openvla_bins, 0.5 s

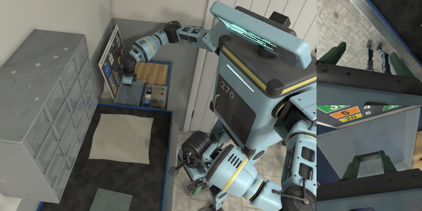R -173 -100 1505, -4 68 73, 11 -73 68, 49. L 108 265 920, -5 68 73, -41 -68 61, 110. Base. Camera 1098, 5 -68 -73

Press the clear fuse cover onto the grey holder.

160 101 95 128 128 128 92 128 128 128 128 128 128 255 128 128 128
